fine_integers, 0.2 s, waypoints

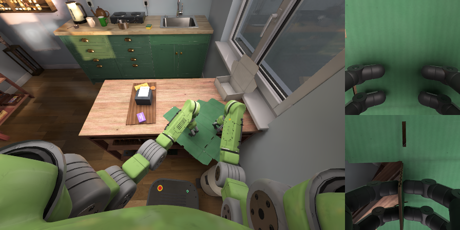R 499 -285 815, 8 -6 -99, 62 78 0, 0, tips 18 -8 130, 18 7 130, -18 7 130, -18 -8 131. L 485 -69 782, -3 -4 -100, -64 -76 5, 41, tips 18 28 131, 18 -28 131, -18 -28 131, -18 28 131. Base. Camera 100 6 1518, 57 5 -82, 9 -100 0
49889,-28459,81545,9974,28725,-474,0,1821,-791,12975,1842,688,13021,-1842,686,13018,-1842,-754,13064,48515,-6934,78203,29021,-10573,-216,4056,1842,2838,13090,1842,-2819,13067,-1842,-2828,13058,-1842,2778,13052,0,0,0

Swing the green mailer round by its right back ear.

50050,-28444,81516,9967,28736,-486,0,1822,558,12015,1842,-1580,11350,-1842,-1583,11348,-1842,1619,11287,48497,-6750,80564,28881,-10489,-293,4718,1842,2831,13091,1842,-3384,13370,-1842,-3930,13679,-1842,2804,13061,9,-20,2
